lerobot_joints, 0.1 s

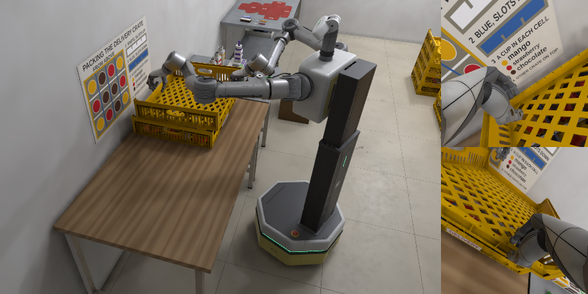R joints 86 39 -98 126 32 -68 99, 554 45 932, 7 3 -100, 91 42 7, 6, tips 16 36 134, 26 58 136, 5 58 135, -11 46 60. L joints 71 68 -73 88 53 -64 72, 787 440 1011, 6 3 -100, -90 -42 -7, 34, tips 14 -25 134, 26 -75 135, 7 -76 136, -11 -43 71. Torso joints 706. Base. Camera -611 1545 2032, 50 -59 -63, -75 -66 2
{"right_j1.pos": 86.0, "right_j2.pos": 39.3, "right_j3.pos": -98.1, "right_j4.pos": 126.0, "right_j5.pos": 31.7, "right_j6.pos": -67.7, "right_j7.pos": 98.8, "right_grip.pos": 6, "right_thumb_x.pos": 16.1, "right_thumb_y.pos": 35.8, "right_thumb_z.pos": 133.9, "right_index_x.pos": 25.8, "right_index_y.pos": 57.6, "right_index_z.pos": 136.0, "right_middle_x.pos": 5.5, "right_middle_y.pos": 58.1, "right_middle_z.pos": 135.0, "right_ring_x.pos": -10.8, "right_ring_y.pos": 46.3, "right_ring_z.pos": 60.2, "left_j1.pos": 71.2, "left_j2.pos": 68.1, "left_j3.pos": -73.2, "left_j4.pos": 88.4, "left_j5.pos": 53.1, "left_j6.pos": -64.4, "left_j7.pos": 71.7, "left_grip.pos": 33, "left_thumb_x.pos": 14.4, "left_thumb_y.pos": -25.4, "left_thumb_z.pos": 133.9, "left_index_x.pos": 26.1, "left_index_y.pos": -75.1, "left_index_z.pos": 135.1, "left_middle_x.pos": 6.8, "left_middle_y.pos": -75.6, "left_middle_z.pos": 135.5, "left_ring_x.pos": -10.8, "left_ring_y.pos": -43.3, "left_ring_z.pos": 71.3, "t1.pos": 705.5, "forward.pos": 0.0, "left.pos": 0.0, "turn_left.pos": 0.0}

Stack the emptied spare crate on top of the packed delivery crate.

{"right_j1.pos": 86.2, "right_j2.pos": 39.4, "right_j3.pos": -98.0, "right_j4.pos": 126.2, "right_j5.pos": 31.9, "right_j6.pos": -67.8, "right_j7.pos": 98.8, "right_grip.pos": 0, "right_thumb_x.pos": 9.1, "right_thumb_y.pos": 63.5, "right_thumb_z.pos": 123.0, "right_index_x.pos": 22.4, "right_index_y.pos": 41.8, "right_index_z.pos": 128.9, "right_middle_x.pos": 5.7, "right_middle_y.pos": 46.8, "right_middle_z.pos": 129.2, "right_ring_x.pos": -10.7, "right_ring_y.pos": 46.3, "right_ring_z.pos": 60.2, "left_j1.pos": 70.5, "left_j2.pos": 61.4, "left_j3.pos": -73.5, "left_j4.pos": 75.3, "left_j5.pos": 53.4, "left_j6.pos": -58.7, "left_j7.pos": 66.8, "left_grip.pos": 33, "left_thumb_x.pos": 14.3, "left_thumb_y.pos": -24.7, "left_thumb_z.pos": 133.8, "left_index_x.pos": 26.0, "left_index_y.pos": -75.1, "left_index_z.pos": 135.1, "left_middle_x.pos": 6.7, "left_middle_y.pos": -75.1, "left_middle_z.pos": 135.2, "left_ring_x.pos": -10.8, "left_ring_y.pos": -43.1, "left_ring_z.pos": 70.6, "t1.pos": 705.8, "forward.pos": 0.0, "left.pos": 0.0, "turn_left.pos": 0.0}
